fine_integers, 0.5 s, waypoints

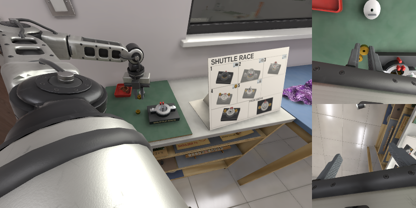R 318 -125 372, 0 0 -100, 0 100 0, 110. L 273 474 69, 0 0 -100, 79 -62 0, 19. Base. Head 55 45. Camera 87 67 450, 41 58 -70, 82 -57 0
31757,-12522,37192,3,31412,24,11000,27254,47429,6903,-28223,-13725,-5,1934,0,0,0,9582,7788

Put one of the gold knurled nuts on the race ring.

31764,-12527,37190,2,31412,28,11000,27912,41857,10280,-21524,-22820,-44,20,-15,-4,-1,9575,7787
